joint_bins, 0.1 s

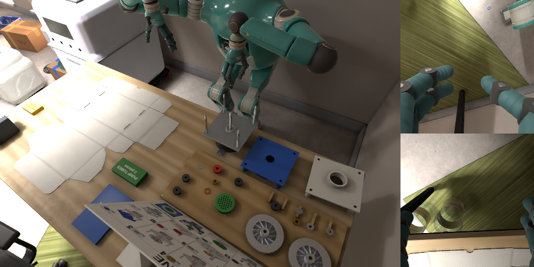R joints 121 80 -42 118 115 -115 -15, 438 -220 857, 0 0 -100, 0 100 0, 126, tips 0 -75 146, 12 74 147, -12 74 147. L joints 123 70 -57 133 108 -100 70, 394 134 768, 0 0 -100, -92 39 0, 32, tips 0 25 145, 12 -24 147, -12 -24 147. Torso joints 194. Base. Camera 1143 503 1406, -51 -40 -77, -55 83 -7

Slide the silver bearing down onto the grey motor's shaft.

128 128 128 128 128 128 128 255 128 128 128 128 128 128 128 128 128 120 124 125 132 118 131 112 65 128 128 128 128 128 128 128 128 128 128 128 128 128
